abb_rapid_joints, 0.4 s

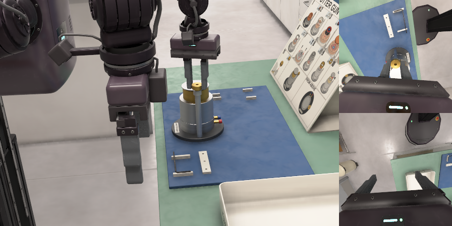R joints 14 136 -15 115 -72 41 109, 336 -466 314, 0 0 -100, 0 100 0, 110. L joints 128 23 -129 117 -55 22 -107, 415 95 168, 0 0 -100, -96 26 0, 26. Torso joints 787. Base. Camera 426 -1080 672, -6 89 -44, 100 4 -7
T_ROB_R: MoveAbsJ [14.4,135.6,-15.5,114.8,-71.7,40.8,109.3], vmax, fine, tool0;
T_ROB_R: g_MoveTo 110.0;
T_ROB_L: MoveAbsJ [128.3,22.8,-129.2,117.0,-54.7,21.7,-106.6], vmax, fine, tool0;
T_ROB_L: g_MoveTo 25.7;
Set_torso [786.7];
Set_base [0.0,0.0,0.0];

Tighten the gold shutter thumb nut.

T_ROB_R: MoveAbsJ [14.5,135.5,-15.6,114.9,-71.7,40.7,109.3], vmax, fine, tool0;
T_ROB_L: MoveAbsJ [130.6,21.2,-132.1,117.4,-51.0,22.7,-159.3], vmax, fine, tool0;
T_ROB_L: g_MoveTo 0.0;
